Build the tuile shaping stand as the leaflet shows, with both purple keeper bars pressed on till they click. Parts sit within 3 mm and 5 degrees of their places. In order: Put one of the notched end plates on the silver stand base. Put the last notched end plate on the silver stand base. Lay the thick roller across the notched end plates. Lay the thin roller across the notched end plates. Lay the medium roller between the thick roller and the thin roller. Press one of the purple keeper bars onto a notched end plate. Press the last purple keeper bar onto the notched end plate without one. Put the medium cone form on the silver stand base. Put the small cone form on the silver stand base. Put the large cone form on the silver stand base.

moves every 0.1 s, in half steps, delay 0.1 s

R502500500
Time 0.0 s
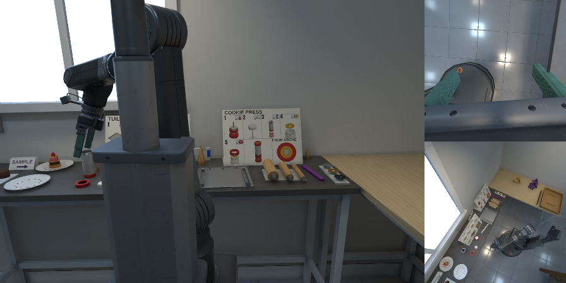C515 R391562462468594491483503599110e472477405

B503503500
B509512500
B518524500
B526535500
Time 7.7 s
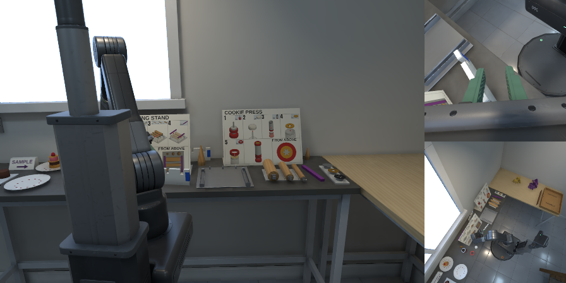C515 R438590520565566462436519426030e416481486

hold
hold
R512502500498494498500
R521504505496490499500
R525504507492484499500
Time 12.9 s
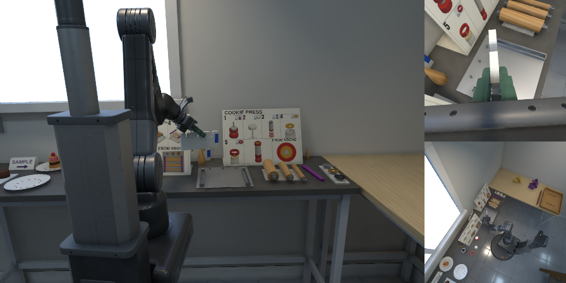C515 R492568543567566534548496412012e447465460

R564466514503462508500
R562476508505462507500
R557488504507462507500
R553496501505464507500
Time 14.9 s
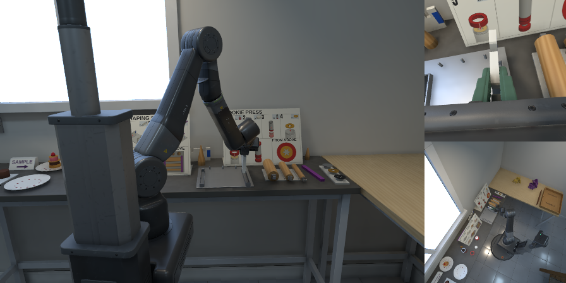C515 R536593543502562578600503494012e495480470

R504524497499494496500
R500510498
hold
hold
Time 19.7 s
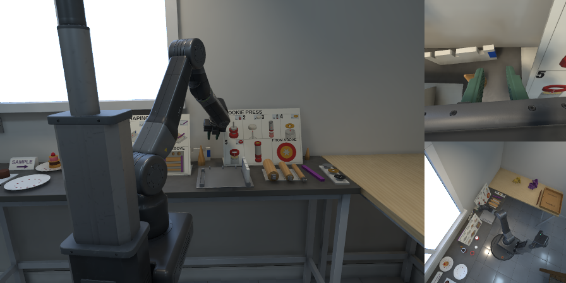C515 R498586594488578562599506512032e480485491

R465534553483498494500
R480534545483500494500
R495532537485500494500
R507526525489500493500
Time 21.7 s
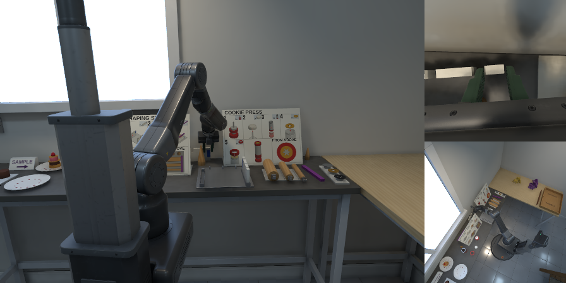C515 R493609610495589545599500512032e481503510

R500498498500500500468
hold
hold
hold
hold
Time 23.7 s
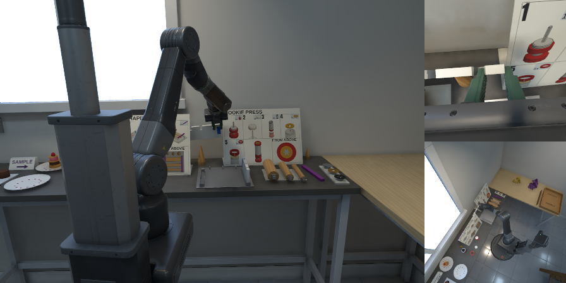C515 R511569584509578562599490498026e476475476

R581474425501500490500
R583482424499496490500
R585490426497490490500
R582498432495484493500
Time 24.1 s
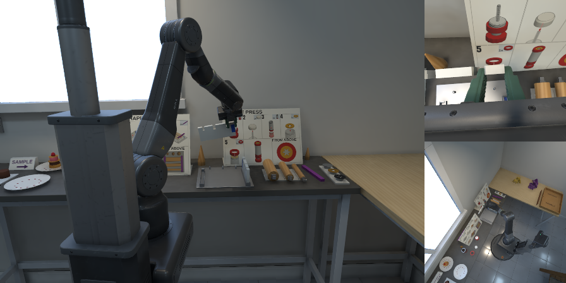C515 R526565571513577562599483500026e478472468

R567506447495474495500
R550512463497466496500
R522516483498462500500
R496516501498462502500
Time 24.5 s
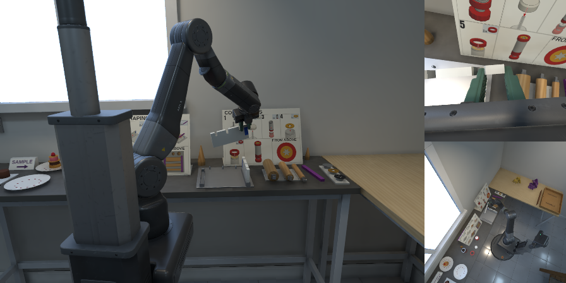C515 R540567561503578562596480521026e485474465

R471516512500462502500
R454516518501462504500
R438516520499462506500
R426520520499462506500
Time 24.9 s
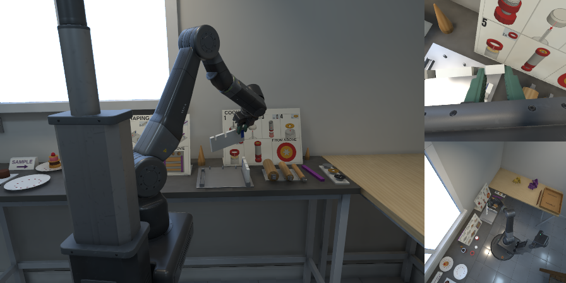C515 R532572564481579559585483550026e492479470

R415522511497462504500
R409524502495462505500
R412526490492462503500
R419530481490464499500
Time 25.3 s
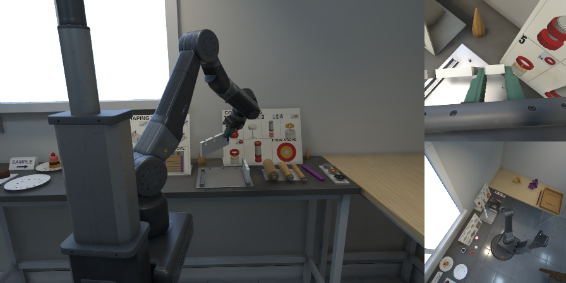C515 R516577566466580550570487570026e491480474

R430534473489464495500
R443536467489464495500
R453536468489462495500
R462536471489462493500
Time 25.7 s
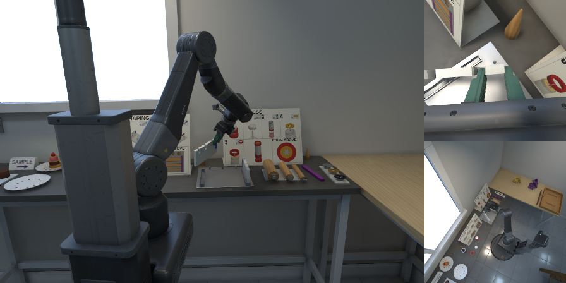C515 R501585560457585531546491589026e489481479

R465534479489464493500
R468532484491464495500
R469530492492464497500
R469528496492466497500
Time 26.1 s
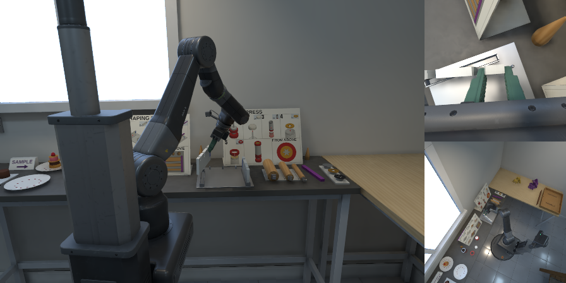C515 R495592557455588515523495597026e489484483

R472522502494472497500
R474520503496476499500
R480516505496482499500
R484514502496488499500
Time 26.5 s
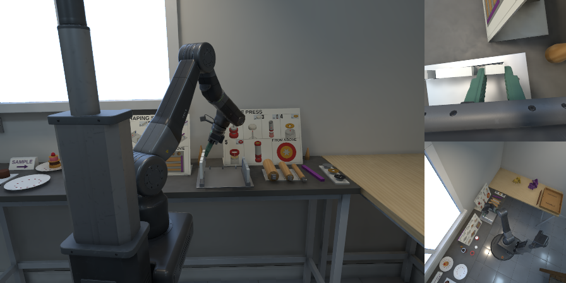C515 R490597557454589502503499600026e488488489

R490508501
hold
hold
hold
R500502498
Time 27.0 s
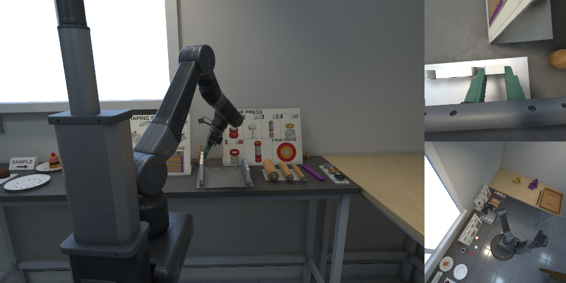C515 R489599558455589499499500600026e488489492

R497508496500498502500
R497514496
R498516498
R498518498
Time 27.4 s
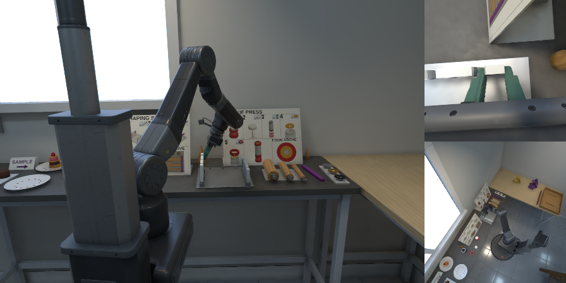C515 R488601558454589499498500600026e489490493

R498520498
R500520498
R500516498
R500508498
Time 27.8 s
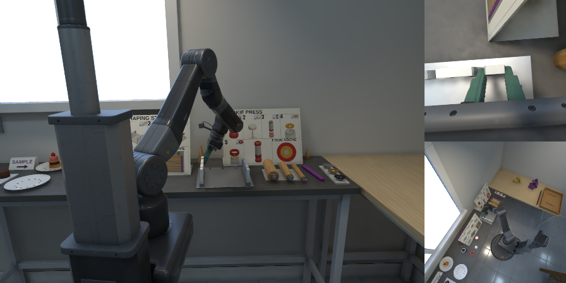C515 R488606558454589499499500600026e490492494

hold
hold
R498500498500500498515
R498500498500500498505
hold
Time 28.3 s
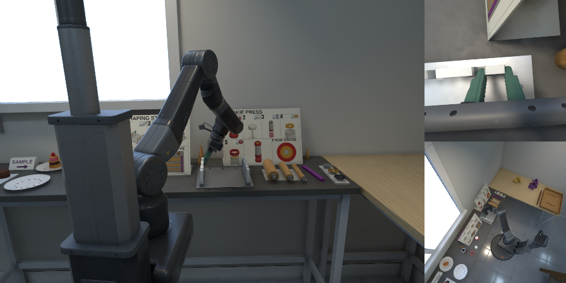C515 R489607558454589499499500600026e490493495

hold
hold
R497500494
hold
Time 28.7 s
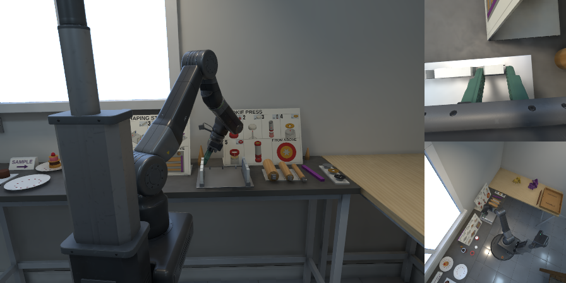C515 R489607558454589499499500600031e490493495

hold
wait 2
R500480498
R502462498
R512456498503506504500
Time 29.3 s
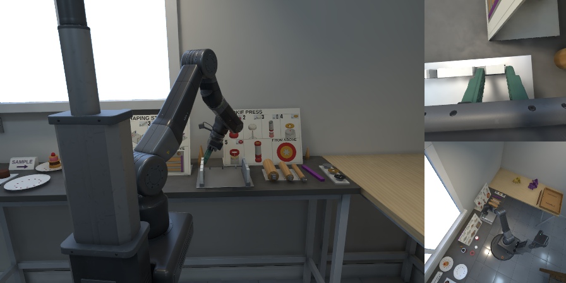C515 R489603558454589499499500600031e489491493

R522464501505514507500
R534474501507524509500
R543482502510528511500
R547486504510532513500
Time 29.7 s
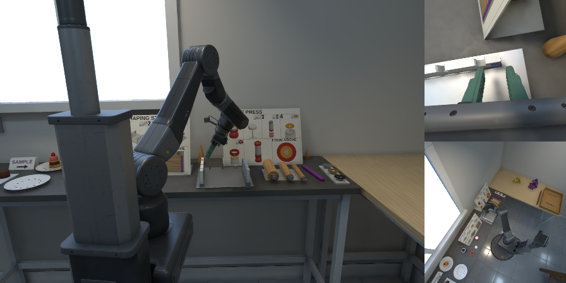C515 R495598558450586509511496599031e491490490

R547488506510532513533
R547488506512532513500
R549488504512534513500
R551488503512534511500
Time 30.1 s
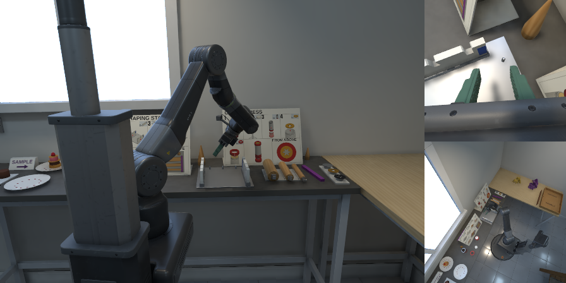C515 R505595560446580528535491593054e497490485

R553488503511534509500
R555488503511534507500
R557488502509534505500
R559490500508536503500
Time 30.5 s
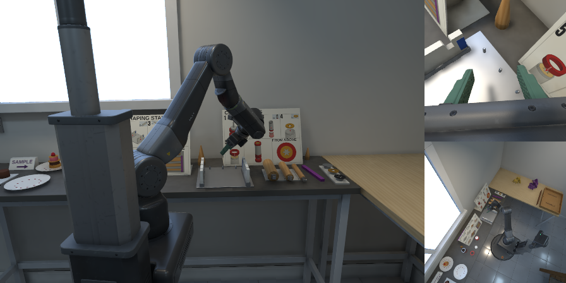C515 R519593560452573549560487579064e503490480

R563490500506536503500
R564490495506536501500
R566492495506536499500
R566496493504538497500
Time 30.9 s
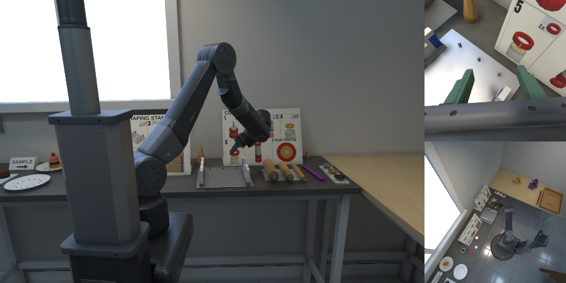C515 R531592560464570561577485562064e504490477

R566500493502538498500
R564504493500536498500
R564508493500536498500
R564512493500536498500
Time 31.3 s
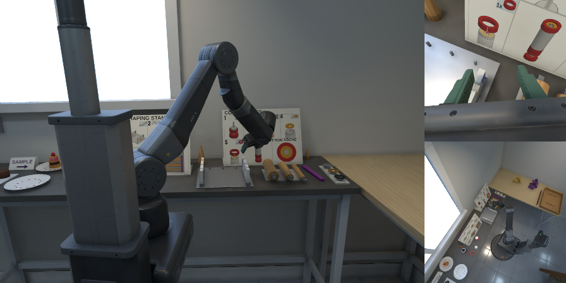C515 R545592559482570569591484539064e506489474

R562518494498538498500
R559522492498536498500
R557524492498534498500
R551522491498530500500
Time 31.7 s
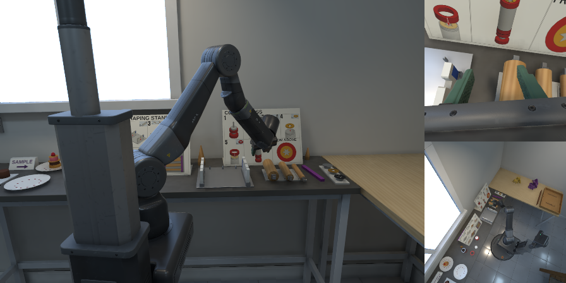C515 R559597558501571571598484514064e508491475

R543520492500526500500
R533520491500520500500
R521518493500514500500
R512510496
